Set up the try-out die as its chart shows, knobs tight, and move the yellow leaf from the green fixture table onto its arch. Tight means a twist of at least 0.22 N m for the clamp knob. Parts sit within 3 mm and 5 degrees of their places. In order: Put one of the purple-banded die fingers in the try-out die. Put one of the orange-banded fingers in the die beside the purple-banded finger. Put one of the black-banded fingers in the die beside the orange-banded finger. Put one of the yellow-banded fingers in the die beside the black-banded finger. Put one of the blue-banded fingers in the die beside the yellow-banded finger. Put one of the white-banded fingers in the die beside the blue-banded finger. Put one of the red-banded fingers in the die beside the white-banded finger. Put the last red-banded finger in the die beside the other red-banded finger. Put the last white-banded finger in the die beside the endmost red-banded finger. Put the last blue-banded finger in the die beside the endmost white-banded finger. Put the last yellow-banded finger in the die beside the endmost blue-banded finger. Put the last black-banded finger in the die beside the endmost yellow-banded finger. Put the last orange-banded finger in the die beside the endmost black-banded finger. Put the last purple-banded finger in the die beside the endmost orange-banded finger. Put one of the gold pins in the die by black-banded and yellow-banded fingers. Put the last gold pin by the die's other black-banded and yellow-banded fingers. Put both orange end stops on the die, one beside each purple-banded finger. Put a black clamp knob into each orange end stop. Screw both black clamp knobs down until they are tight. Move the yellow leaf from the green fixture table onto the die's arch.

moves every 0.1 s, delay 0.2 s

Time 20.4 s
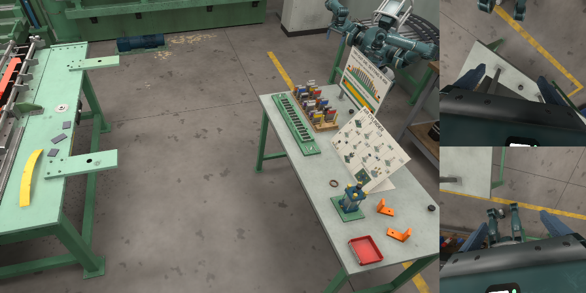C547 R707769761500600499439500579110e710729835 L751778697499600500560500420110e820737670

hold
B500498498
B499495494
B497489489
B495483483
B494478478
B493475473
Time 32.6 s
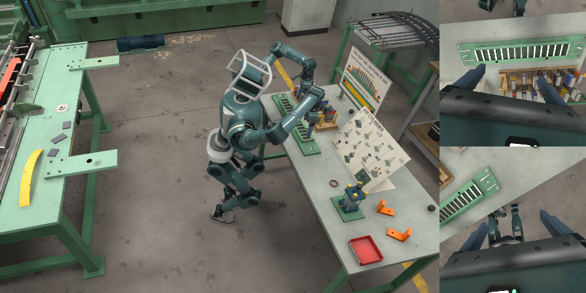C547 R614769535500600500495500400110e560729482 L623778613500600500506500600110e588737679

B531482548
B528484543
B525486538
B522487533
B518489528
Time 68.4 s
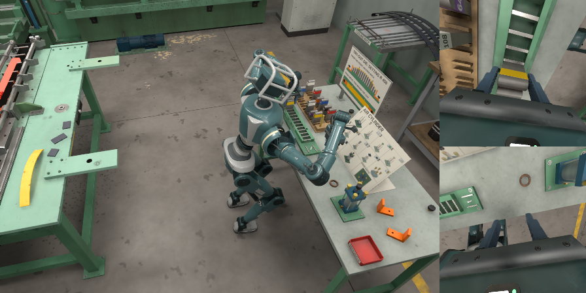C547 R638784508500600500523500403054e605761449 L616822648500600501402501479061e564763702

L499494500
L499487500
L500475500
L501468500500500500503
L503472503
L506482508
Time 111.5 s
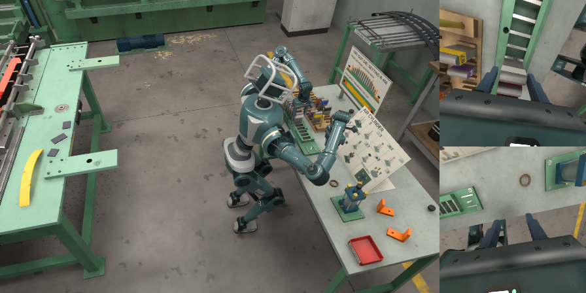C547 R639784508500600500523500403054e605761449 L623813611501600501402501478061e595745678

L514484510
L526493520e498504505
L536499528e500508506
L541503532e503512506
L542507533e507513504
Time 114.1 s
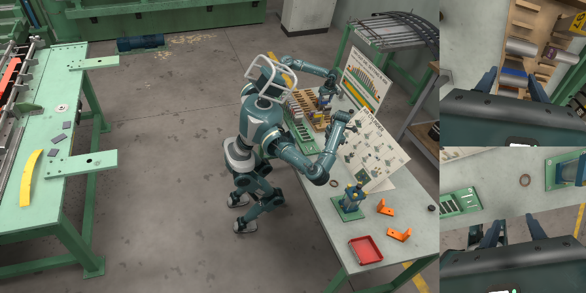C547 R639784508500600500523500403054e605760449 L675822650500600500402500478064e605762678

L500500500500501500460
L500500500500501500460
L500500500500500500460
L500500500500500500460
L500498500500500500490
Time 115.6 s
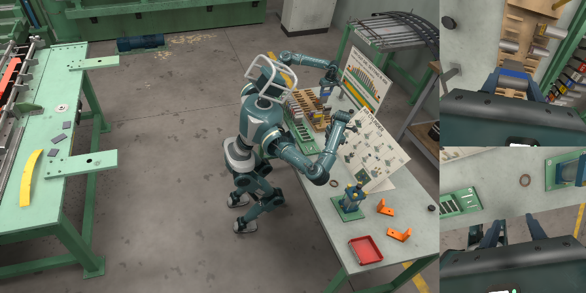C547 R639784509500600500523500403054e605760449 L669801644500600500402500479050e601751677

L464478465e487482499
L463478464500499500500e488483497
L463479463e489483495
L463480464e491483493
L466483466e493484492
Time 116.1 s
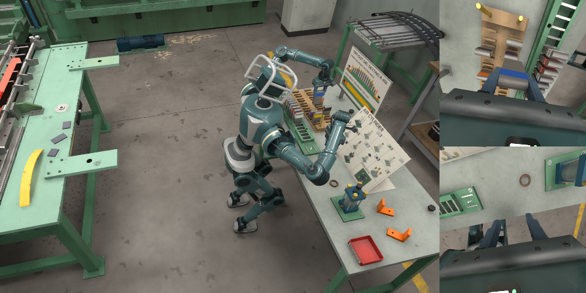C547 R639784508500600500523500403054e605760449 L651789627501600501402501478050e595742677

L469487469e494486491
L474494474e496490492
L477501477e498493494
L481511481e500496496
L485518484e502499497
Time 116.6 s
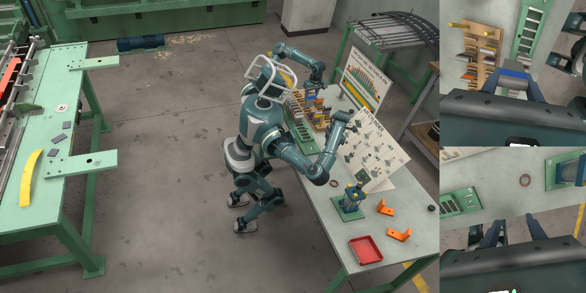C547 R639784508500600500523500403054e605761449 L633782610501600501402501478050e591735672

L489527489500500500500e506504499
L493534493e508507501
L496541497e510510501
L498542499e511512501
L499533500e510510500
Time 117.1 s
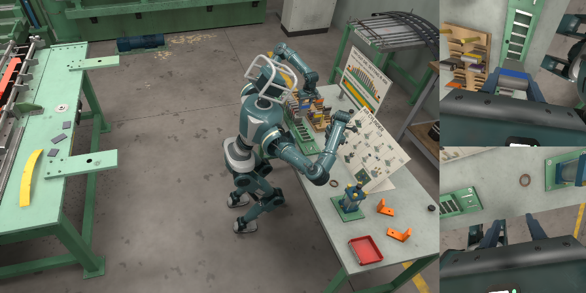C547 R639784508500600500523500403054e605760449 L625795603501600501402501478050e594736671

L500520500e506506500
L500507500e502502500
hold
L500497500
hold
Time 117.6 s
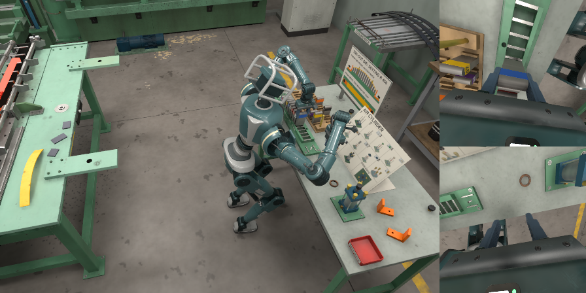C547 R639784508500600500523500403054e605761449 L625812603500600501402501478050e598740671

hold
L499501502499500499500
L498504503
L498506503500501500500
L499508501
L500510500
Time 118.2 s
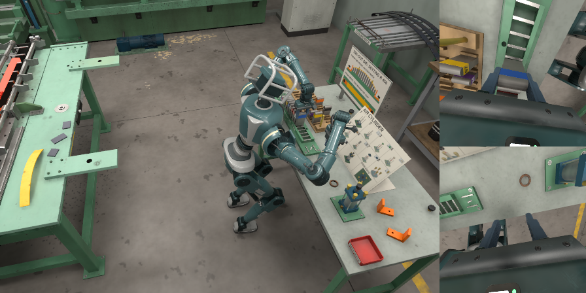C547 R639784509500600500523500403054e605761449 L625813603501600500402501478050e598741672

L500511500
L500510499
L499508500
L499503500
hold
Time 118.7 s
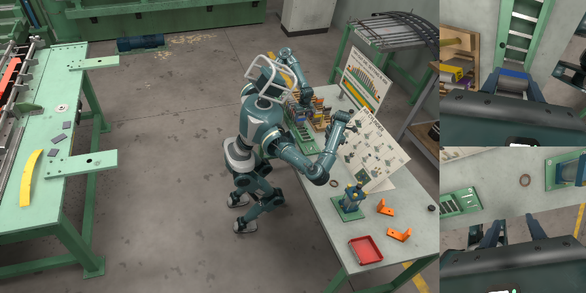C547 R639784508500600500523500403054e605761449 L625820603501600500402501479050e600744672

hold
L500497500
hold
hold
hold
L500500500500500500511
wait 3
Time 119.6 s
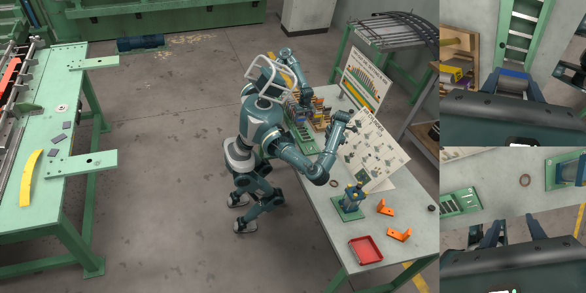C547 R639784508500600500523500403054e605761449 L625820603501600500402501479051e600744672

L500498500
L500493500
L499484500
L499471500
L501465501500500500503
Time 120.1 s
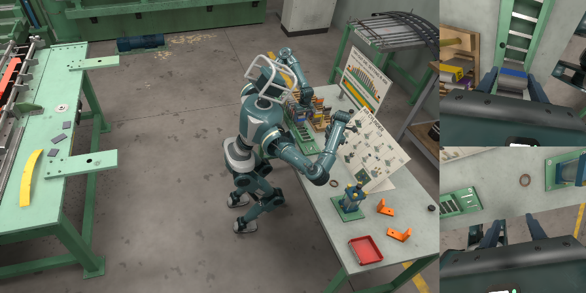C547 R639784508500600500523500403054e605761449 L625819603501600500402501479061e600744672

L505471502
L513481506
L526491512e500501501
L537498517
L544503520
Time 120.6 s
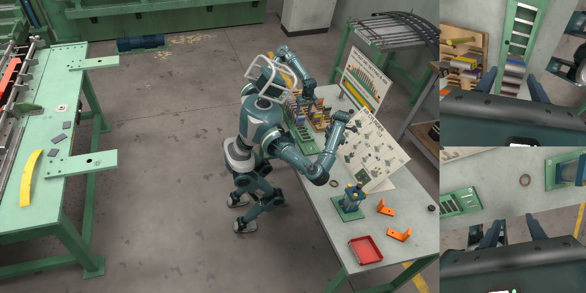C547 R638784508500600500523500403054e605761449 L627804605501600500402501479064e596740673

L547509521
L544513520
L537515517500500500500
L523515510e509508496
L511513505
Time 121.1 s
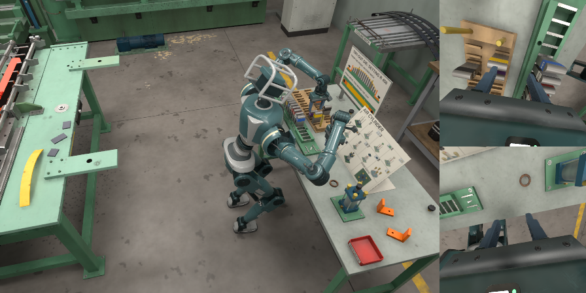C547 R639784508500600500523500403054e605761449 L650807615500600500402500479064e602747673

hold
hold
hold
hold
L500507500
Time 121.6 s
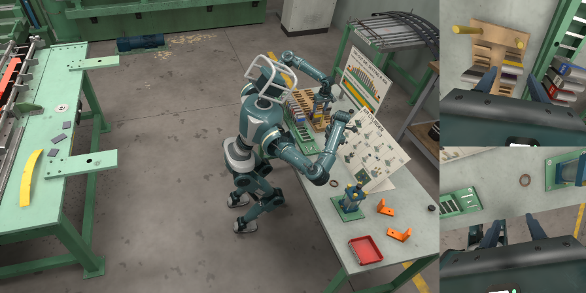C547 R638784508500600500523500403054e605761449 L657812618500600500402500479064e604749672

L500514500
L500522500500499500500
L500525500
L501523500
L500517500
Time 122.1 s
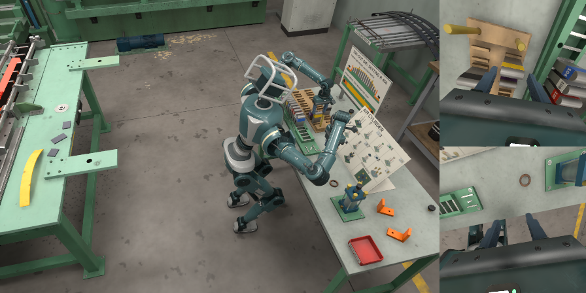C547 R638784508500600500523500403054e605761449 L657817618500600500402500478064e605752672

L500509500
hold
hold
L500500500501500500460
L500500500501500500460
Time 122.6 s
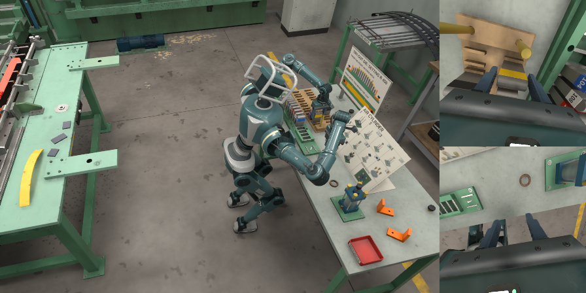C547 R638784508500600500523500403054e605761449 L657825618500600500402500478064e607755673

L500499500500500500460
L500499500500500500460
L500500500500500500490
L500500500500500500490
L500498500500500500490
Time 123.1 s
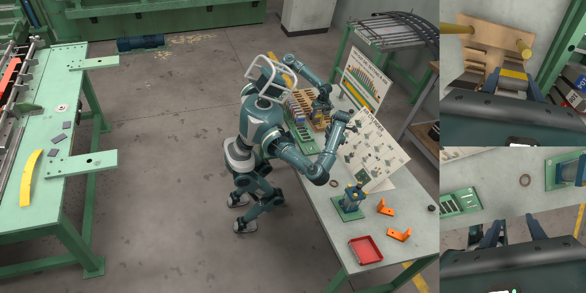C547 R639784508500600500523500403054e605761449 L657825618500600500402500478050e607755672

L500493500
L500484500
L499468498
L496454496e490479497
L490452492500500499500e489477496
L484457487e489479496
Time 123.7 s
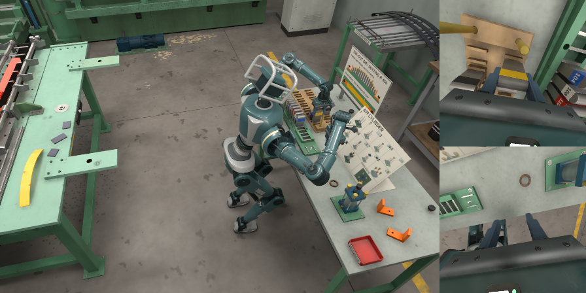C547 R639784509500600500523500403054e605761449 L657819618500600500402500478050e606753672

L475464481e489480495
L469467475e489480494
L466469473e489480492
L465471473e489480491
L468476475e491482491
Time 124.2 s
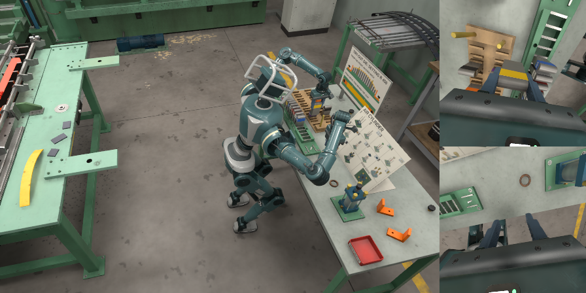C547 R639784508500600500523500403054e605761449 L646798610501600500402501478050e600741669

L471482478e493485492
L477495482499500500500e496491494
L484508487e499497496
L491523493
L496534497
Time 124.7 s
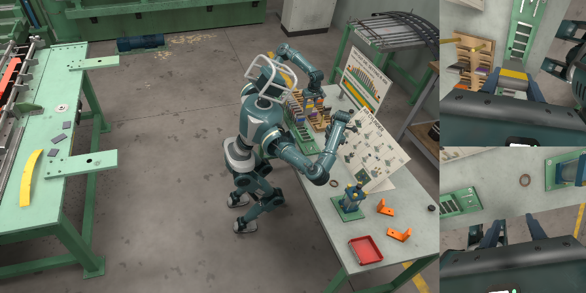C547 R639784508500600500523500403054e605760449 L629788597501600500402501478050e596733665

L498541499
L499541499
L499531500e508507497
L500518500
L500506500
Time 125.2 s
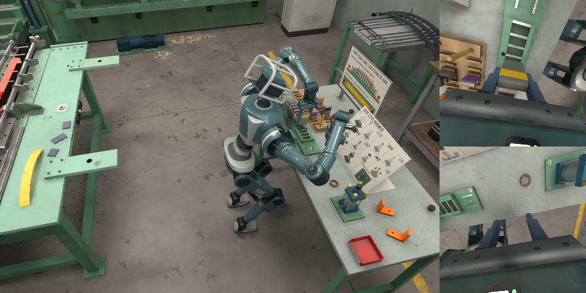C547 R639784508500600500523500403054e605761449 L627808595501600500402501478050e601738665

hold
hold
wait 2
L499501502501500500500
L498505503
L498507502501500500500
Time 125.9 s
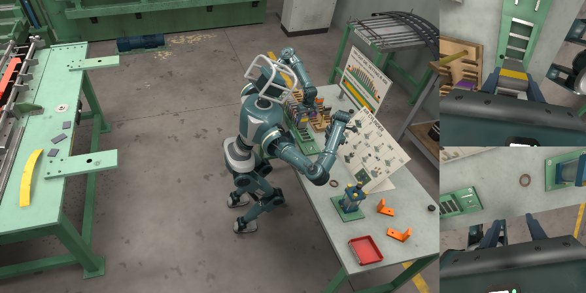C547 R639784508500600500523500403054e605761449 L627813595501600500402501478050e602739664

L499508501
L500509500
L500511500
L499510500
L499508500
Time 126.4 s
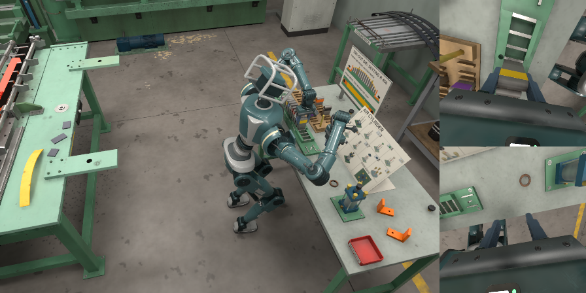C547 R639784508500600500523500403054e605761449 L626818596501600501402501478050e604741664

L499503500
hold
hold
L500498500
hold
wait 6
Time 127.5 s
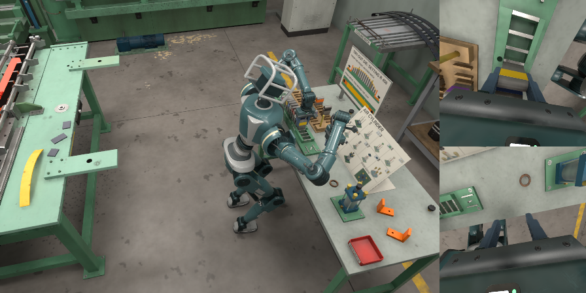C547 R639784508500600500523500403054e605761449 L626822596501600501402501478050e605742664

L500500500500500500511
hold
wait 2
L499499500
L499494500
L500487500
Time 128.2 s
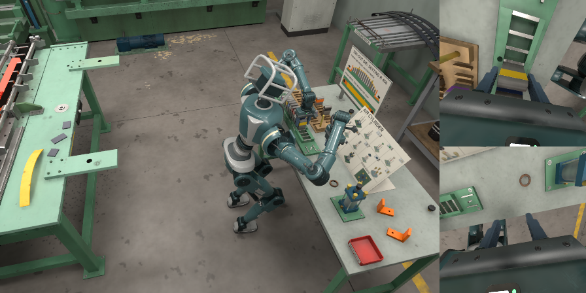C547 R639784508500600500523500403054e605761449 L627822596501600501402501478061e605743664

L501475500
L500466500500500500503
L501469501
L505478503
L514487510
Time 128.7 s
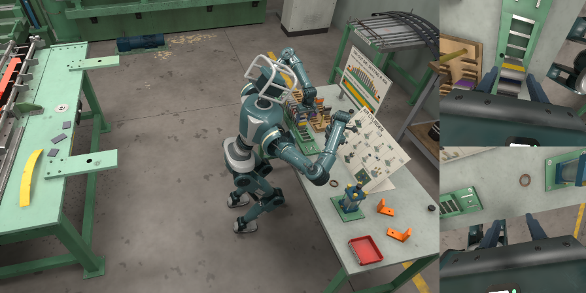C547 R639784508500600500523500403054e605761449 L626812596501600501402501478063e602739665

L522494518
L531500526e499508511
L537504530e501510510
L539507532e503513509
L539509532
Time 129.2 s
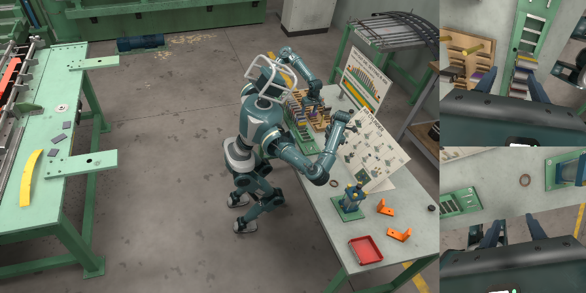C547 R638784508500600500523500403054e605761449 L636805603501600501402501478064e600740669

L539509532
L539509532
L539509532
L539509531
L537508529
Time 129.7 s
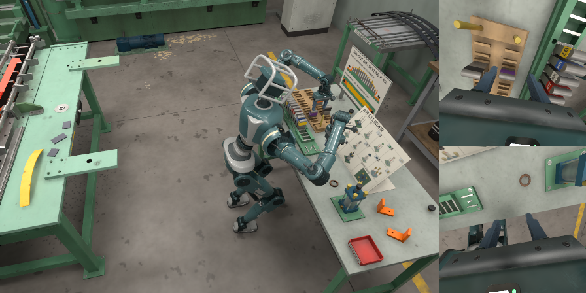C547 R638784508500600500523500403054e605761449 L657809621500600501402501478064e603749673

L533507526e511510492
L524505519e509506492
L514503511
L507501505
L502500501500500500500
